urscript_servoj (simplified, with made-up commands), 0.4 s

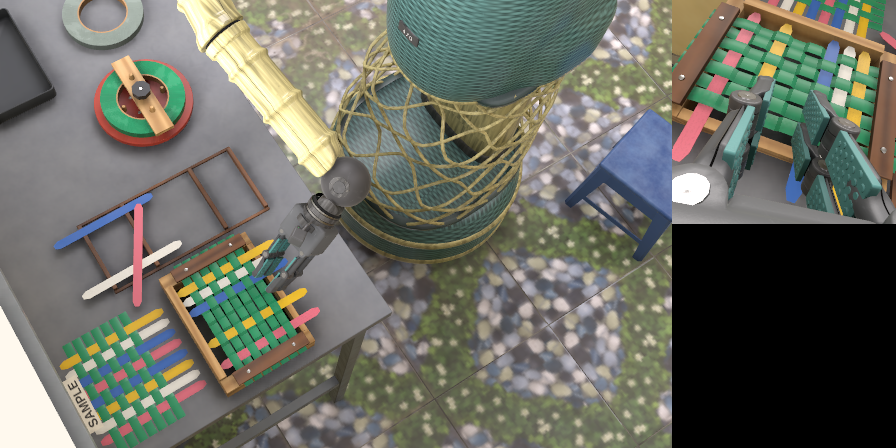R joints 107 5 76 105 55 79 108, 723 254 95, 73 9 -68, 4 -100 -8, 27. Torso joints 486. Base. Camera 1063 710 1684, -29 -27 -92, -79 61 7
servoj([1.8712, 0.0852, 1.3206, 1.8371, 0.9657, 1.3705, 1.8921])
rq_move(194)
set_torso([0.486])
set_base([0.000, 0.000, 0.0000])

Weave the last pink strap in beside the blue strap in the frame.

servoj([1.8730, 0.3219, 1.2693, 1.9295, 0.8907, 1.0646, 1.5945])
set_base([0.000, 0.000, 0.0006])
